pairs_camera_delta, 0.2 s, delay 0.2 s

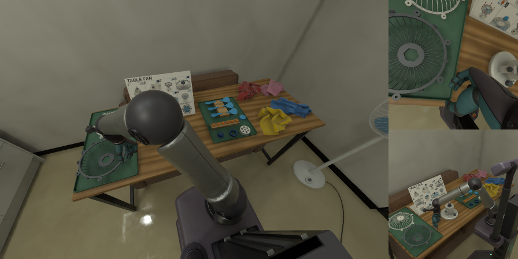R -346 147 650, -10 95 28, 9 -28 96, 30, tips 15 24 124, 24 69 126, 6 69 125, -10 40 66, -21 39 59. Base. Camera 707, 0 -62 -79

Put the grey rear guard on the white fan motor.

position x=-105 y=+38 z=-28 rotation rx=-14.1 ry=-11.8 rz=-18.7 grip=+1 thumb thumb_x=+0 thumb_y=+0 thumb_z=+0 index index_x=+0 index_y=+0 index_z=+0 middle middle_x=+0 middle_y=+0 middle_z=+0 ring ring_x=+0 ring_y=+0 ring_z=+0 little little_x=+0 little_y=+0 little_z=+0 | base forward=+0 left=+0 turn_left=+0.0
